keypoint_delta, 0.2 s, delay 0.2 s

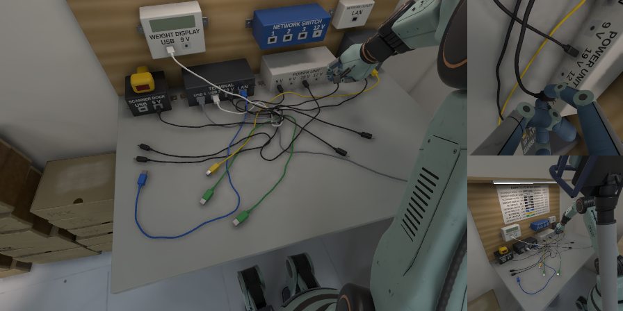R 323 452 602, -12 86 50, -17 -52 84, 18, tips 0 29 102, 12 0 144, -11 0 144. Base. Head -15 56. Camera 1371, 0 83 56, 100 0 0

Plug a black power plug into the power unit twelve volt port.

R501501501494496507492500498t500500500i480497489m521498489 B500500500
